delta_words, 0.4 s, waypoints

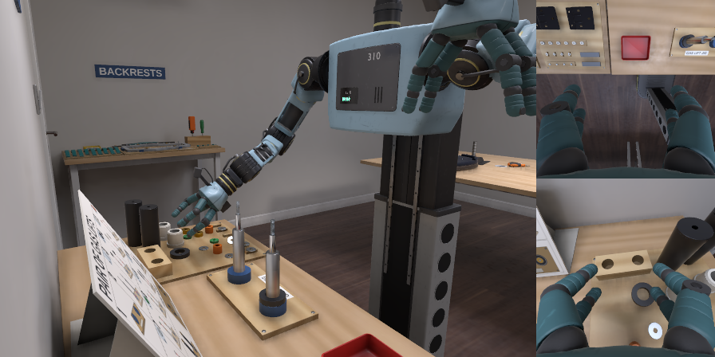R -223 308 887, -73 60 -32, -39 1 92, 70, tips 19 -43 131, 19 43 131, -19 43 131, -19 -43 131. L 242 3 448, 0 100 0, -51 0 86, 112, tips 19 66 131, 19 -66 131, -19 -66 131, -19 66 131. Base. Camera 416, 0 21 98, 100 0 0

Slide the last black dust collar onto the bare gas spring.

R left 30 down 59 away 31 tipaway 1 cw 7 close 1t500500500i500500500m500500500r500500500 L right 0 B500500500
